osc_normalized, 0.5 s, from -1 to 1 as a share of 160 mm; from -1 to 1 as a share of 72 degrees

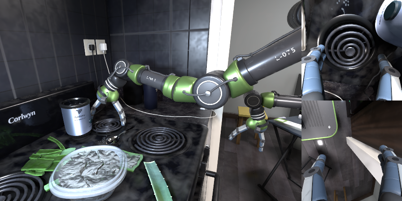R 227 -218 761, 29 1 -96, 96 2 29, 126, tips 0 -75 146, 12 74 147, -12 74 147. L 809 123 946, 13 3 -99, 94 32 13, 126, tips 0 75 145, 12 -72 147, -12 -72 147. Camera 347 693 1254, 39 -87 -31, -92 -40 -3

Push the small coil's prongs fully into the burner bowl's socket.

[-0.001, 0.000, 0.000, 0.000, 0.000, 0.000, -1.00, 0.000, 0.000, 0.000, 0.000, 0.000, 0.000, 0.000, 0.000, 0.000, 0.070, -0.217, 0.054, 0.000, 0.000, 0.000, -1.00, 0.000, 0.000, 0.000, 0.000, -0.006, -0.003, 0.000, 0.000, 0.000]
